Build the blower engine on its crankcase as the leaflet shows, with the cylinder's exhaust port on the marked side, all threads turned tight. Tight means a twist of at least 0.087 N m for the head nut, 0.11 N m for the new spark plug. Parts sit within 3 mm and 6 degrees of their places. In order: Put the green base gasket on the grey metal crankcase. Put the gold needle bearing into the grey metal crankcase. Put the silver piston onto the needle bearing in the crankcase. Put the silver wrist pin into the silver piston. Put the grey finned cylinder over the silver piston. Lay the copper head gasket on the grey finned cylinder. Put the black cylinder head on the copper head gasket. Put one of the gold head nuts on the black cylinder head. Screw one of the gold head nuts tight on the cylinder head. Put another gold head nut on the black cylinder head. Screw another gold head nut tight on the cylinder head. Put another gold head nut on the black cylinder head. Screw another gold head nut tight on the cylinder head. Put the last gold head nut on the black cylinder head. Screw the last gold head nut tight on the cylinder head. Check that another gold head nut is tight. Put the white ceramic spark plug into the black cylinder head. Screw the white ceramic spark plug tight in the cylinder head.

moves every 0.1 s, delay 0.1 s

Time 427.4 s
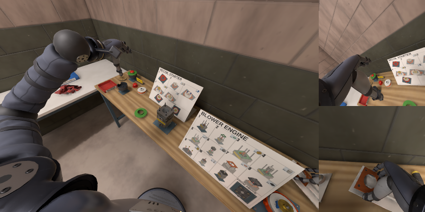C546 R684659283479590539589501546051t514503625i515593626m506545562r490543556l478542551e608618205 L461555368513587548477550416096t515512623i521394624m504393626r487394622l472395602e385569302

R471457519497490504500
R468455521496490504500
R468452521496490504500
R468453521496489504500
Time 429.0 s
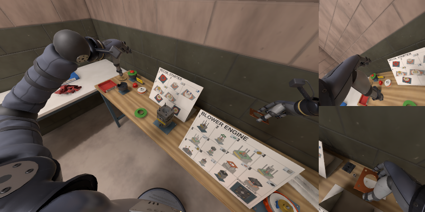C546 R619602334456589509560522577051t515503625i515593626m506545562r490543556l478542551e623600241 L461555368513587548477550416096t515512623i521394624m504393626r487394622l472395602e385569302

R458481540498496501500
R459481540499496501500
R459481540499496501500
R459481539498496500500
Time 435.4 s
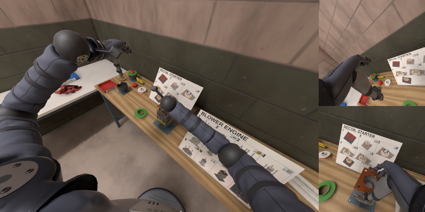C546 R511626368471591529567498574051t515503625i515593626m506545562r490543556l478542551e568605285 L461555368513587548477550416096t515512623i521394624m504393626r487394622l472395602e385569302

R500504500497500496500e500489508
R501503500e502493505
R501503499499501500500e503495503
R500503499e503495503
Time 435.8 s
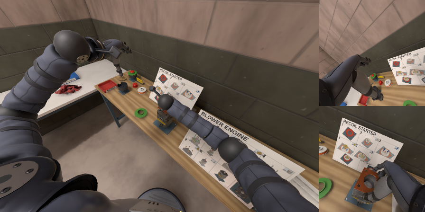C546 R511628368476594524567498574051t515503625i515593626m506545562r490543556l478542551e568600288 L461555368513587548477550416096t515512623i521394624m504393626r487394622l472395602e385569302

R500504500
R500504500
R500504500
R500504500
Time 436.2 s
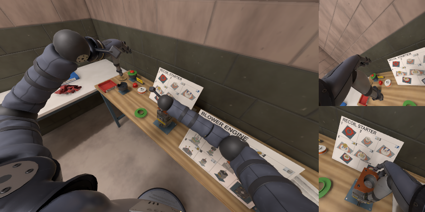C546 R511630368476594524568499573051t515503625i515593626m506545562r490543556l478542551e568599289 L461555368513587548477550416096t515512623i521394624m504393626r487394622l472395602e385569302

hold
hold
hold
hold
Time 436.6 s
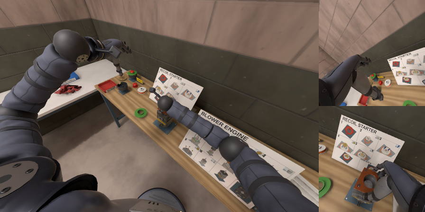C546 R511631368476594524568499573051t515503625i515593626m506545562r490543556l478542551e568600289 L461555368513587548477550416096t515512623i521394624m504393626r487394622l472395602e385569302

hold
hold
hold
hold
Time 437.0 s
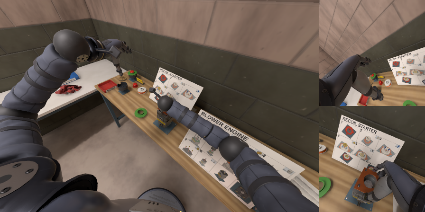C546 R511631368476594524568499573051t515503625i515593626m506545562r490543556l478542551e568600289 L461555368513587548477550416096t515512623i521394624m504393626r487394622l472395602e385569302

Rt499510500i501490500
hold
hold
hold
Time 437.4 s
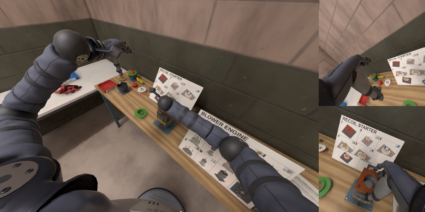C546 R511631368476594524568499573051t514503625i515592626m506545562r490543556l478542551e568600289 L461555368513587548477550416096t515512623i521394624m504393626r487394622l472395602e385569302

hold
hold
Rt501510500
hold
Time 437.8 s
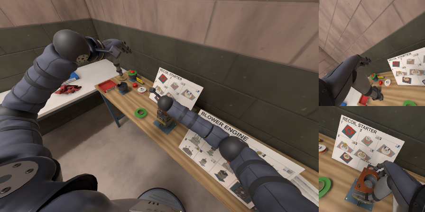C546 R511631368476594524568499573051t513503625i515592626m506545562r490543556l478542551e568600289 L461555368513587548477550416096t515512623i521394624m504393626r487394622l472395602e385569302

hold
hold
Rt502510501
hold
hold
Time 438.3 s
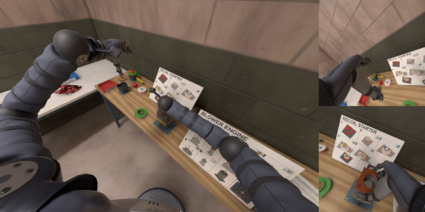C546 R511631368476594524568499573051t514503624i515592626m506545562r490543556l478542551e568600289 L461555368513587548477550416096t515512623i521394624m504393626r487394622l472395602e385569302

hold
hold
hold
hold
